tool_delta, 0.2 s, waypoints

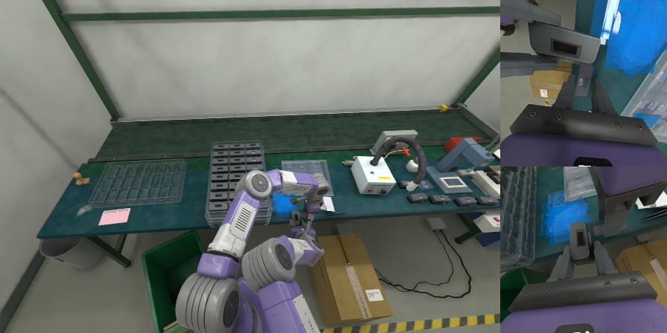R 210 875 428, 1 62 78, 100 3 -4, 39. L 269 885 487, 0 100 0, -2 0 100, 33. Camera 909, 0 75 66, 100 0 0

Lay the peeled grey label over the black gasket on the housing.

R495501504500500500495 L500500509
